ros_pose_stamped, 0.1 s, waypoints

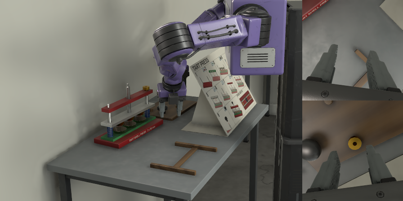R 318 -355 82, 0 -1 -100, -69 -72 1, 46. L 332 39 134, 9 -41 -91, -98 -22 0, 50. Base. Camera 234 1738 723, 9 -95 -30, -100 -8 -4
right_pose: {position: {x: 0.3178, y: -0.3548, z: 0.0823}, orientation: {x: 0.927, y: -0.374, z: 0.000, w: 0.003}}
right_gripper: {position: 0.0455}
left_pose: {position: {x: 0.3315, y: 0.0391, z: 0.1344}, orientation: {x: 0.762, y: -0.611, z: 0.169, w: 0.135}}
left_gripper: {position: 0.0499}
base: {forward: 0.0000, left: 0.0000, turn_left: 0.000}

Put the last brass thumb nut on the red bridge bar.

right_pose: {position: {x: 0.3147, y: -0.3593, z: 0.0663}, orientation: {x: 0.950, y: -0.313, z: 0.001, w: 0.004}}
left_pose: {position: {x: 0.3320, y: 0.0396, z: 0.1346}, orientation: {x: 0.759, y: -0.614, z: 0.166, w: 0.135}}
base: {forward: -0.0001, left: 0.0000, turn_left: 0.000}
